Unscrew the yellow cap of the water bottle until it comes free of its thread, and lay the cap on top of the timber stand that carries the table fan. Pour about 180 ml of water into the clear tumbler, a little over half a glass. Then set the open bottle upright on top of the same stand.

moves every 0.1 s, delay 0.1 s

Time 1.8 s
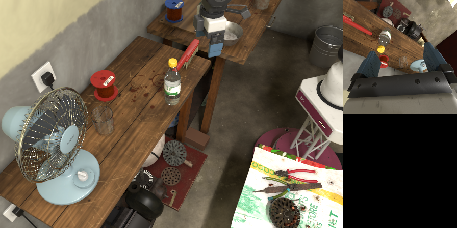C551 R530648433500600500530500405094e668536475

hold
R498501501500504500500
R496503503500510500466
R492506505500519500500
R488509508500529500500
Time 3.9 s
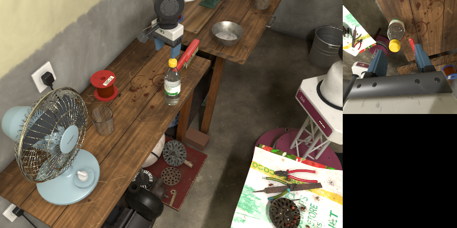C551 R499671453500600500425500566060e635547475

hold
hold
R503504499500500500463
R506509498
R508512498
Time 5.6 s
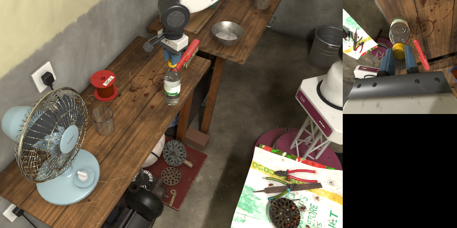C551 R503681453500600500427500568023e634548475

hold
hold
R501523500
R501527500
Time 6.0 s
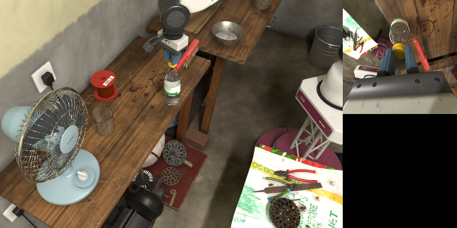C551 R503681453500600500427500568023e634548475

R501528500500497499500
R501528500500493499500
R501528500500488500500
R502528500500483500500
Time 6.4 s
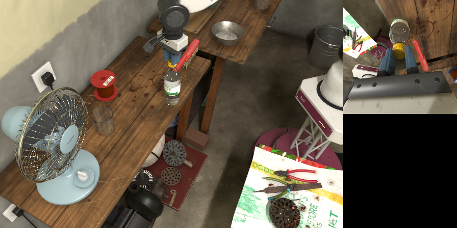C551 R503681453500600500424500565023e634548475

R502528500500481500500
R502528499500480499500
R503528499500479499500
R503528500500479499500
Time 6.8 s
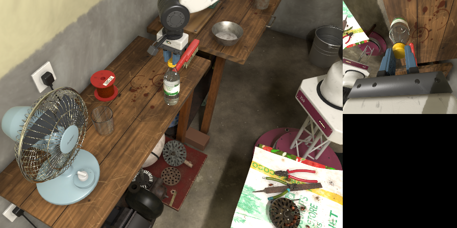C551 R503681453499600500410500545023e634548474

R503528500500480499500
R503528500500482499500
R503528500501488499500
R503528501501494499500
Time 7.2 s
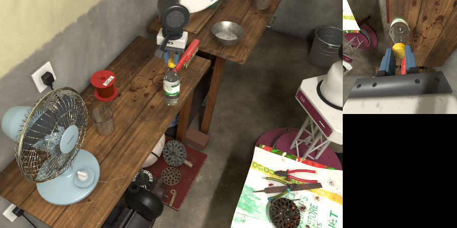C551 R503681453499600499402500520023e634548474

hold
hold
R503530500
R503531500500498499500
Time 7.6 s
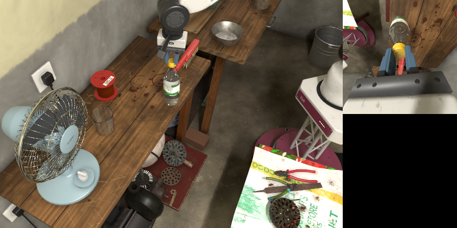C551 R503681453499600500401499515023e634548474

R503531501500494499500
R503531501500490499500
R503531500500486499500
R503531500500483499500
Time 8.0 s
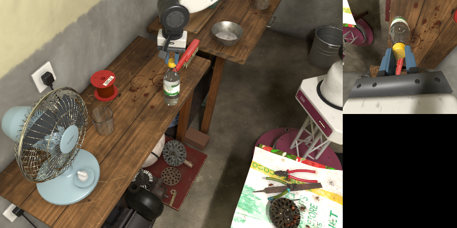C551 R503681453499600500400499509023e634548474

R503531501500481499500
R503531501500481499500
R503531500500481499500
R503531500501482499500
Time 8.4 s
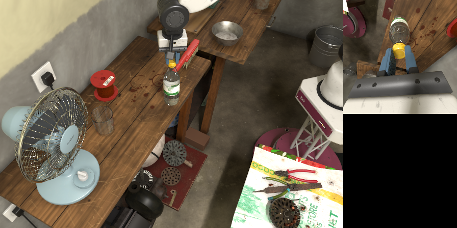C551 R503681453500600499401499484023e634548474

R503531501501482500500
R503531501500483499500
R503531501500489499500
R503531501500495499500
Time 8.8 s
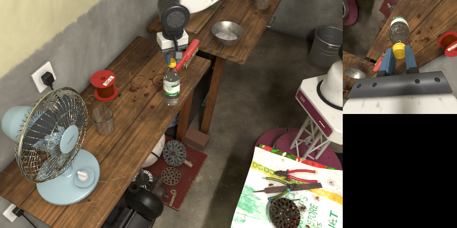C551 R503681453499600500408499460023e634548474

hold
hold
R503524501
R503516501
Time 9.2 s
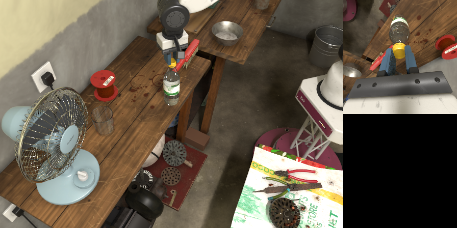C551 R503681453499600500410499456023e634548474

R503507501
R502500500500500500519
R501498500
hold
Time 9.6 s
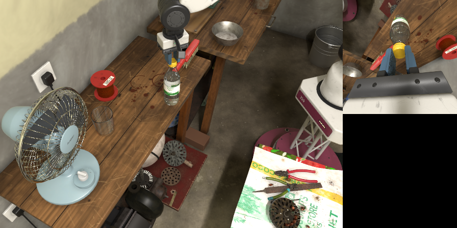C551 R503680453500600500410500456023e635548475

hold
hold
hold
R500500500500501499500
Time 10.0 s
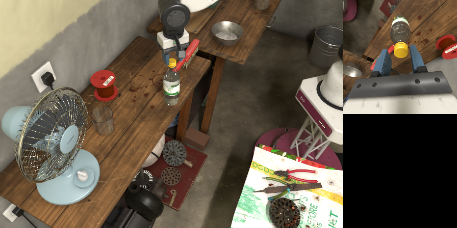C551 R503680453500600500410500456042e635548475

R500502500500508499500
R500504500500518500500
R500505500500528500500
R500506500500533500500
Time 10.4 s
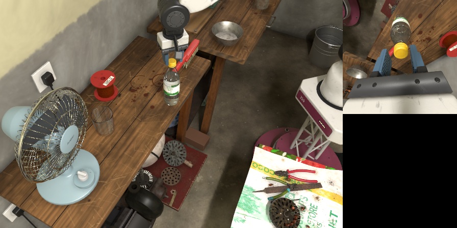C551 R503681453500600500405500468042e634548474

R500506500500531500500
R500505500500524500460
R500503500500513500460
R500501500500504500460
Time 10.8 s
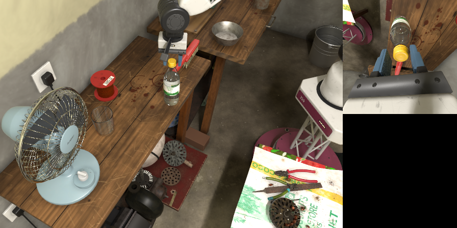C551 R503683453500600500401500510042e633549474

hold
hold
R500500500500500501469
R500500500500498501500
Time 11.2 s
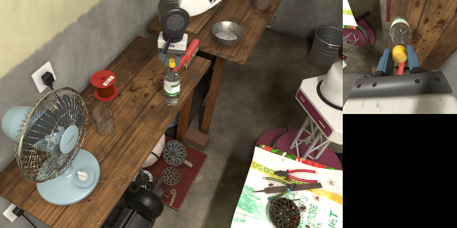C551 R503683453500600500401500514031e633549474

R500503500500488500500
R500506500500476500500
R500507500500463500500
R500507500500455500500
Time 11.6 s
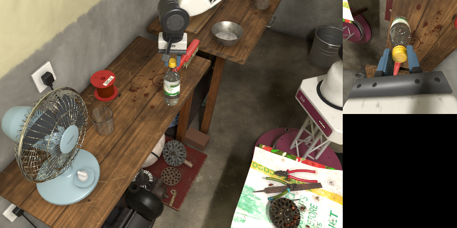C551 R503683453500600500400500497031e633549474

R501507500500451500500
R501507500500450500500
R501507500500450500500
R501507500500450500500
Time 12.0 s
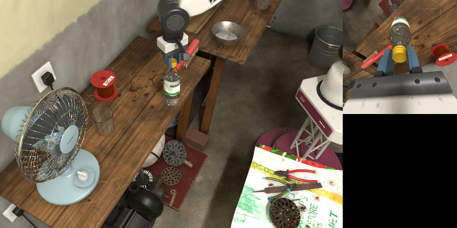C551 R503683453500600500424500435031e633549474

R501506500499450500500e496498500
R501506500499450500500
R501506500500450500500
R501506500500450499500
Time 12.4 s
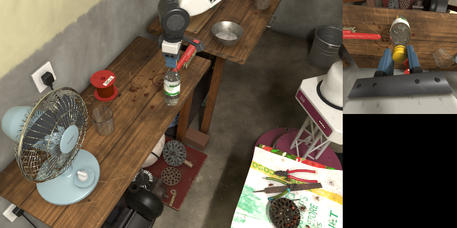C551 R503683453500600500486500401031e633548474

R501506500500450499500
R501506500500450499500
R501506500500451499500
R501506500500451499500
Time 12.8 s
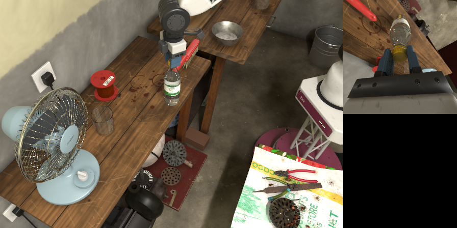C551 R503683453499600500555500417031e633548474

R501506501500450499500
R501506501500450499500
R501506501500450499500
R501506500501450500500
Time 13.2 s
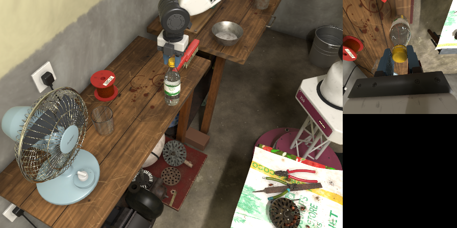C551 R503683453500600499596500474031e633548474

R500506500501450500500
R500506501501450500500
R500506501501450500500
R501506501501450500500
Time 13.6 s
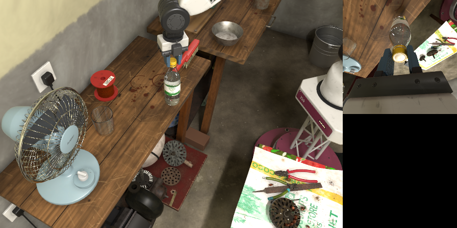C551 R503683453500600499590501544031e633548474

R501505501501450500500
R500505501501451500500
R500505501501457500500
R500505500501465500500
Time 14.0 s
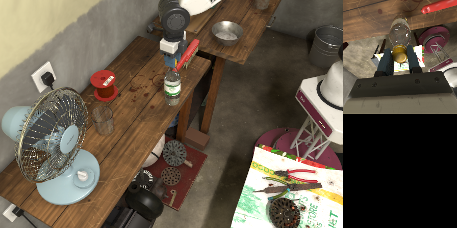C551 R503683453500600500539501592031e634548474

R500502500500478500500
R500497501
R500491501500498500500
R500486500
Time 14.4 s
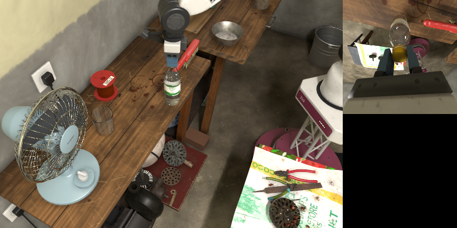C551 R503683453500600500506500600031e634548474

R500490500
R500496500
hold
hold
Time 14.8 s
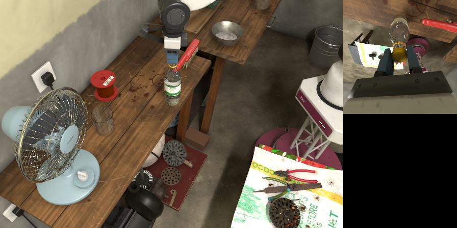C551 R503679453500600500505500600031e635547475

R496500494500502500500
R490500486500505500500
R482502475500508500500
R476505467500511500500
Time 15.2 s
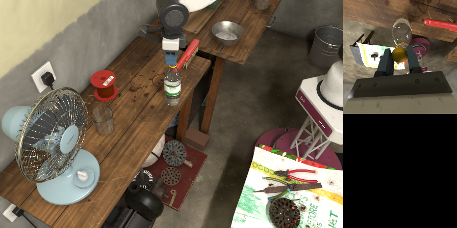C551 R502679450500600500509500600031e634548474

R473514463500514500500
R473523463500516500500
R477535468500517500500
R481543475500516501500
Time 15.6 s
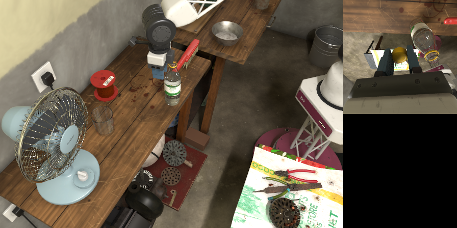C551 R491684435500600500528500596031e622554467

R485550481500516501500
R489555486500516500500
R494557491500515500500
R497556495500513501500
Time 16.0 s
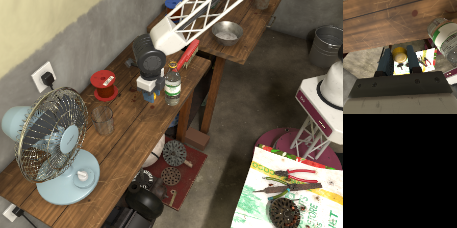C551 R485704426501600500550499587031e608565460

R498553497499510501500
R499550497499506500500
R499539498500503500500
R499526499
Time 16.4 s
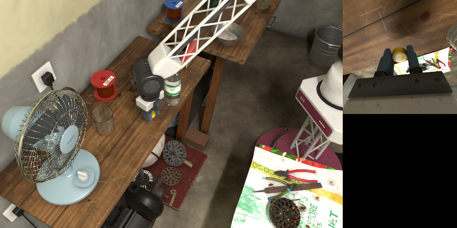C551 R484727424500600500563500578031e598575456

R499514500
R500506500500500500512
R500501500
hold
